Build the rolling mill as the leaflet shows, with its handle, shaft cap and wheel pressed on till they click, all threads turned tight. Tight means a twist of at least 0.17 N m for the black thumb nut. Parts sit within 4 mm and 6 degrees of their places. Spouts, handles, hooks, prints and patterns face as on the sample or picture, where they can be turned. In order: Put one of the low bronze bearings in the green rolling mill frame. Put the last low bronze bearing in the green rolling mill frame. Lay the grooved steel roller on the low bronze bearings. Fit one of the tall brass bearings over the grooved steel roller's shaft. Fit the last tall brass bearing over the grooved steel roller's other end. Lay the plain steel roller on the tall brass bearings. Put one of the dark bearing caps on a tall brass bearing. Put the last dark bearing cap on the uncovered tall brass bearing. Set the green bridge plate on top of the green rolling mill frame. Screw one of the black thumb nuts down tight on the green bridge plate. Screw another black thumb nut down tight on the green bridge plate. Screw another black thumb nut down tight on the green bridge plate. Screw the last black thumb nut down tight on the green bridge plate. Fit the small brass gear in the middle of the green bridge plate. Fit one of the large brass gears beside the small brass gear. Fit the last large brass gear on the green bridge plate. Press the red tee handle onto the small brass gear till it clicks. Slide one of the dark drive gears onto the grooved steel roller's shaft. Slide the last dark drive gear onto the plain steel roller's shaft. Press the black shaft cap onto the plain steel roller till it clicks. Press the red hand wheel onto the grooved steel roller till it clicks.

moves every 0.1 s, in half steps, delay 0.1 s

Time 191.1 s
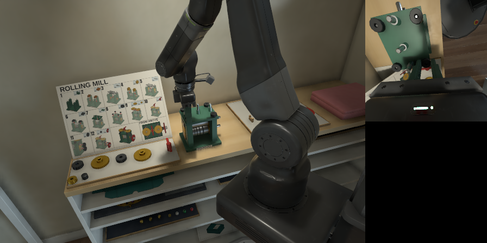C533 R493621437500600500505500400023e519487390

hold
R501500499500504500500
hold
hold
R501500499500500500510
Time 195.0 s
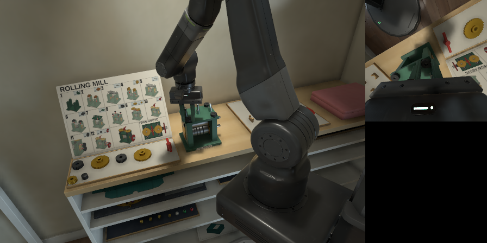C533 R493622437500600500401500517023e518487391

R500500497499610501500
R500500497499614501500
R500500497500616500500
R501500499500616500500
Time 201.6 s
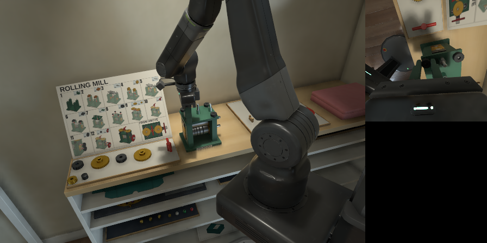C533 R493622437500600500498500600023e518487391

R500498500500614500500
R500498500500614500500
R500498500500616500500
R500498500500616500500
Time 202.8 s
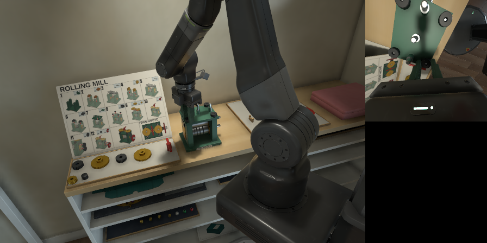C533 R493622437500600500555500417023e518487391

R501498499500608500500
R501498499500568500500
hold
hold
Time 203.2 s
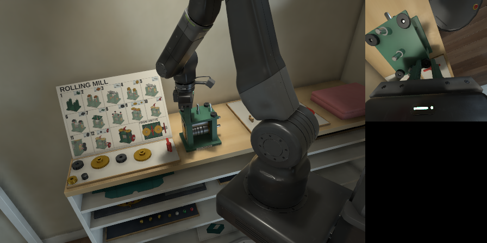C533 R493622437500600500487500401023e518487391

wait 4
R501496499
hold
hold
R501496499500500500510
R501496499500500500507
hold
hold
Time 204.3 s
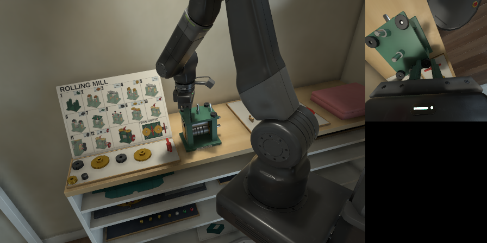C533 R493622437500600500486500401023e518487391

hold
R501500499
R501500499500476500500
R501500499500430500500
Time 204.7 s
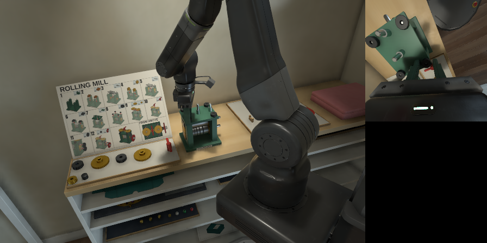C533 R493622437500600500488500401031e519487390

R501500499500396500500
R501500499501386501500
R501498499501384501500
R501498499500384500500
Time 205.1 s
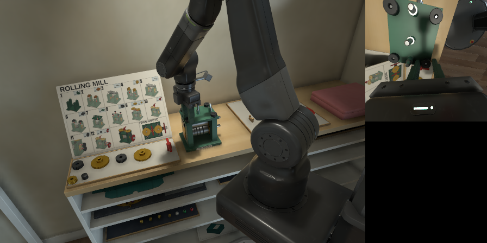C533 R493622437500600500549500413030e519487390

R500498500500386500500
R500500500500386500500
R501500499500384500500
R501500499501384499500
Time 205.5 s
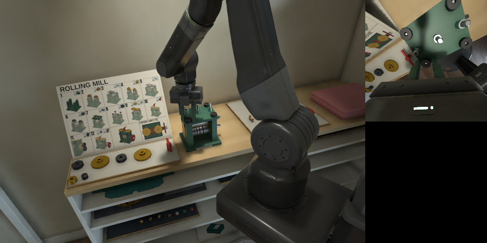C533 R493622437499600500600501491030e519487391

R501498499501386499500
R501498499500386500500
R501498499500384500500
R501500499500384500500
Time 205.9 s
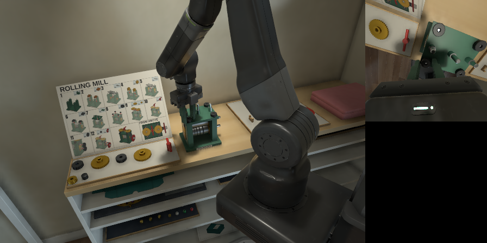C533 R493622437500600500572500569030e519487390

R501500499500384500500
R500500500500386500500
R500498500500386500500
R501498499501384501500
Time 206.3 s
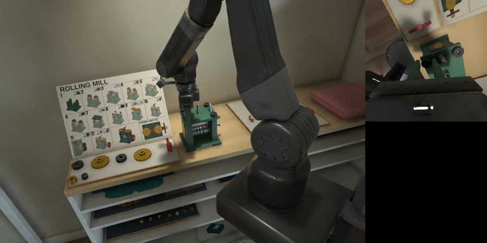C533 R493622437500600500495500600030e519487391

R501498499501384501500
R501500499501384499500
R500500500501384499500
R501500499500386500500
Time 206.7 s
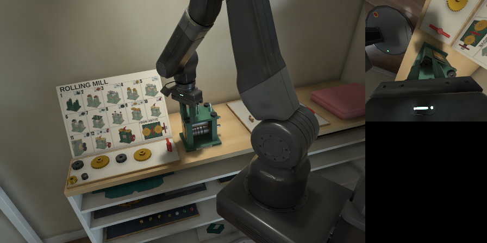C533 R493622437500600500421500561030e519487390

R501498499500412500469
R501498499500456500500
hold
hold
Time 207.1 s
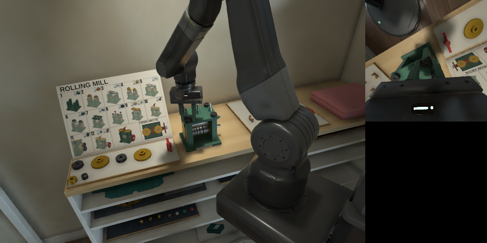C533 R493622437500600500401500514030e519487390

hold
hold
R501500499500526500500
R501500499500570500500
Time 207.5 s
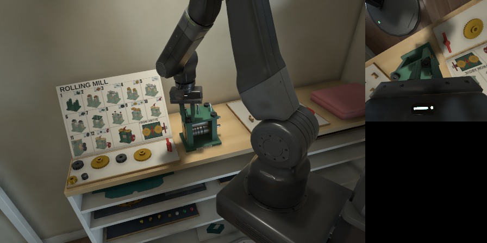C533 R493622437500600500401500514023e519487390

R501500499500602500500
R501500499500614500500
R501500499500616500500
R501500499500616500500
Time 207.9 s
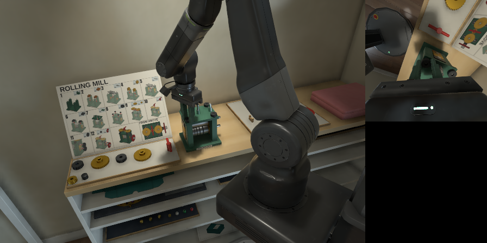C533 R493622437500600500431500572023e519487391

R501500499500616500500
R501500499500614500500
R501500499500614500500
R501498499500616500500
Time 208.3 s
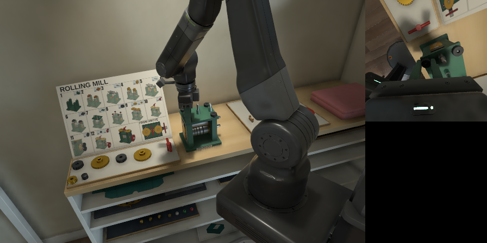C533 R493622437500600500519500598023e519487391

R501498499500616500500
R501498499500616500500
R501498499500616500500
R501498499500616500500
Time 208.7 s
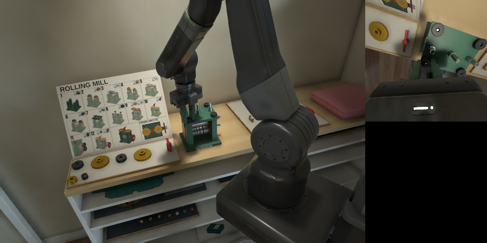C533 R493622437500600500587500549023e518487390

R501498499500614500500
R501498499500614500500
R501498499500616500500
R501498499500616500500
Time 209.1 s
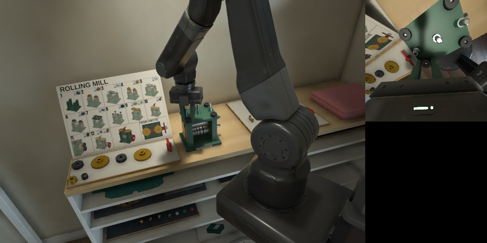C533 R493622437500600500594500467023e518487391

R501498499500616500500
R501498499500616500500
R501498499500614500500
R501498499500616500500
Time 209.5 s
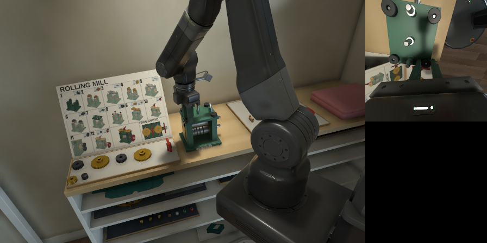C533 R493622437500600500537500407023e518487391

R501498499500592500500
R501498499501546501500
hold
R501498499500504500500
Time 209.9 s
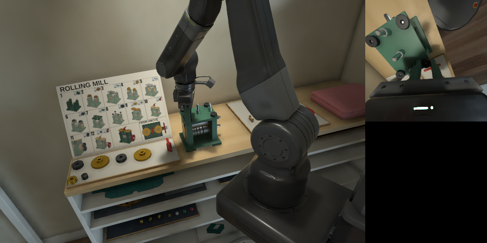C533 R493622437500600500487500401023e519487391

hold
hold
R501498499500502500510
R501498499500502500508
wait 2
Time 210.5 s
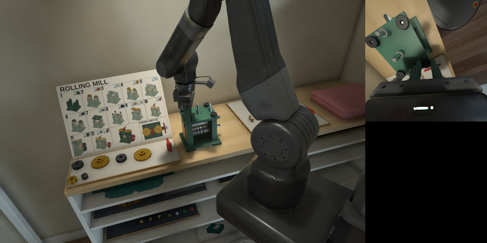C533 R493622437500600500487500401025e519487391

hold
hold
R501490499
R501476499
R499452499
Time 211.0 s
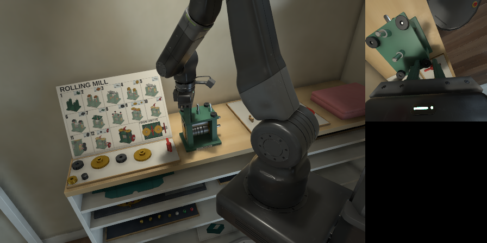C533 R493621437500600500486500401031e519487390

R494428497500498500500
R480430491500492500500
R455454482500484500500
R426490474500476500512
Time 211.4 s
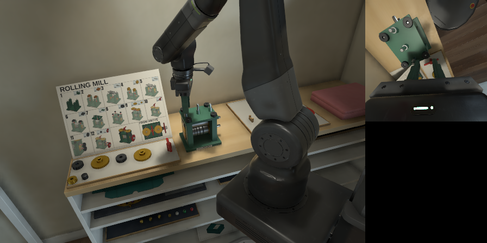C533 R491608436500600500488500401031e526483382

R402520466500468500500
R391536463500464500500
R388542460500462500500
R389542459499462501500
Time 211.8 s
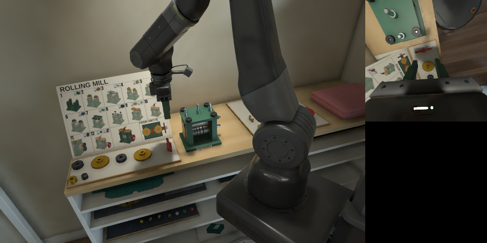C533 R472610430500600500510500401043e516486382

R388542460499462501500
R389540462500464503500
R389540462500464503500
R389540462499462501500
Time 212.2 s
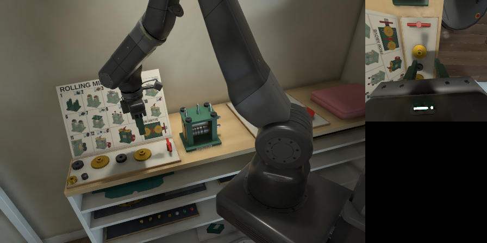C533 R447619421500600500537500407043e498494383

R389542462500462500500
R389542462501462501500
R391540460500462503500
R391538460499462501500
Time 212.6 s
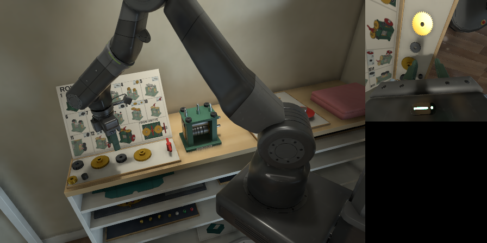C533 R426627414501600500559500419043e481505380

R391540463499464501500
R392540465500464503500
R398538465500464503500
R416530470500470503500
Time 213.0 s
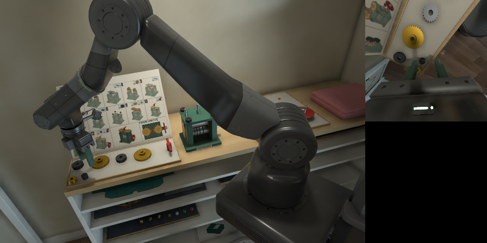C533 R399637405500600500581500441043e465520376

R441520479500480500500
R468508489500490500500
R489502497500496503500
hold
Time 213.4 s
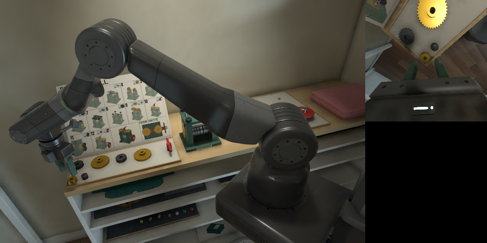C533 R385643400501600500589499455043e457532374

R503498500
R503498500500500500500
R503504500
R503516500
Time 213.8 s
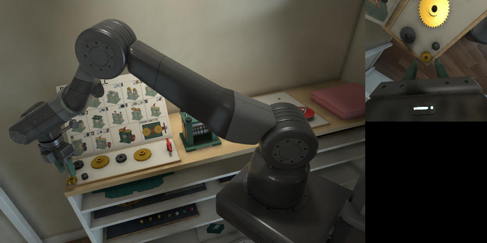C533 R385643400500600500590500456043e457532374

R503530500
R501540501
R501538501
R504526502
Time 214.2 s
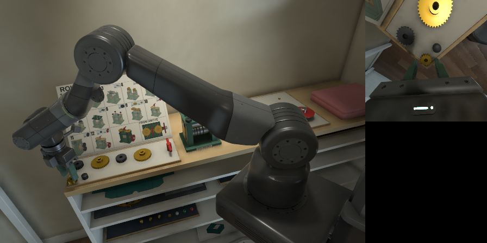C533 R385649400500600500590500456043e455535374

R503510500
hold
hold
R503498500500500500460
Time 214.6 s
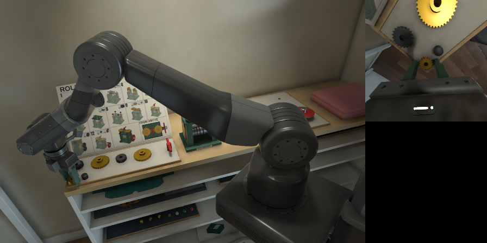C533 R385653400500600500590500456043e454537374

R503498500500500500460
R503500500500500500460
hold
R503498500500500500469
hold
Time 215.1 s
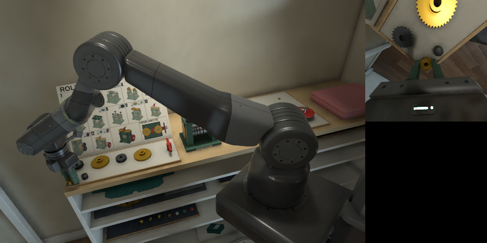C533 R385653400500600500590500456029e454538374

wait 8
R503498503
hold
R503498500
hold
R501496499
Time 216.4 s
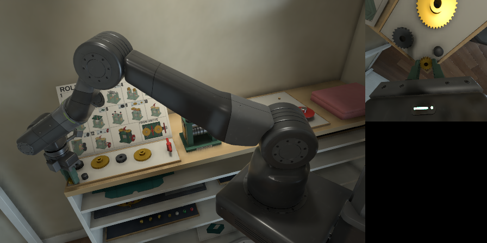C533 R385653400500600500590500456029e454538374

R503486500
R507474502
R525458509500496500500
R545448518500492500500
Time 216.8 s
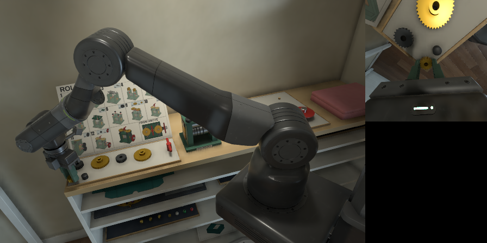C533 R386650400500600500590500456029e455536374

R574446532500488500500
R598450539500484500500
R611454547500482500500
R613456547500480500500
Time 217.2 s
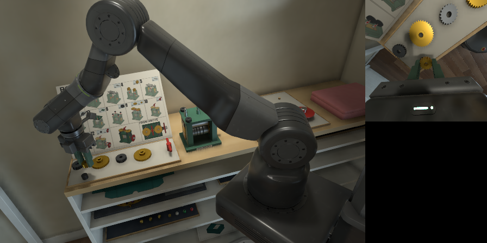C533 R403639407499600500594501465029e465521377

R613456547499480499500
R615456545500480497500
R613456547501482499500
R613456547500482500500
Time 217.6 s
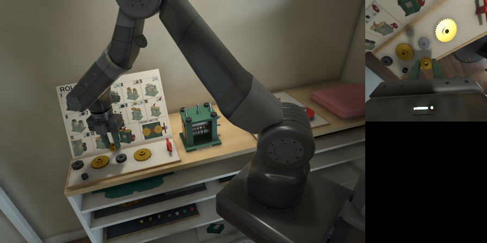C533 R427630418500600500598500480029e480507383

R615456548500480500500
R615458548501480499500
R613458547501480499500
R613456547501482499500
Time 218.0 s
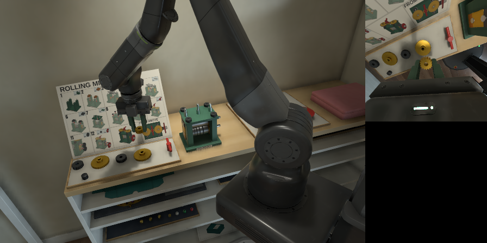C533 R451621428499600500600501494029e497495386

R615456548500482500500
R615458548499480499500
R615462548500480497500
R613468547501480499500
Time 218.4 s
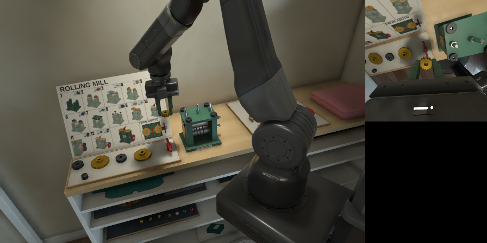C533 R475612438499600499600501509029e514488387

R611478547501482499500
R605486544501484499500
R581492533500486497500
R552494523500490497500
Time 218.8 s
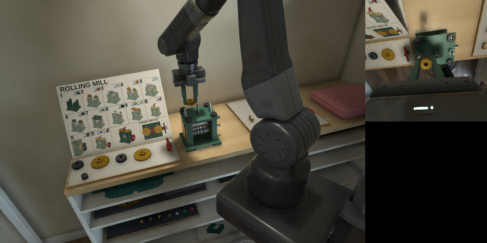C533 R498608447499600500598501521029e526484388

R524496513501496499500
R507498504
hold
hold
hold
